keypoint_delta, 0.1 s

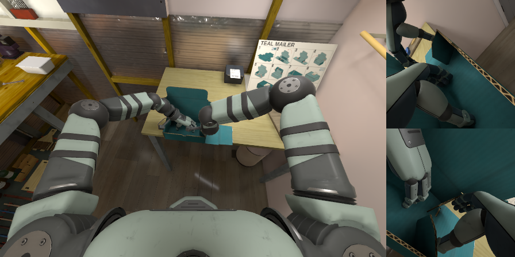R 67 612 384, -1 100 1, 20 -1 98, 73, tips 10 2 104, 15 88 102, 3 86 105, -10 90 102. L -40 650 398, 2 100 1, -99 2 11, 72, tips 13 6 104, 18 -80 105, 4 -76 104, -10 -81 102. Base. Head 0 58. Camera 1523, 0 85 53, 100 0 0

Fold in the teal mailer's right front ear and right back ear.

R498502502503499512496500484t503509501i502492503m501496502r500496500 L499515499502498496493501497t500495501i500500500m500497501r500500500 B500500500
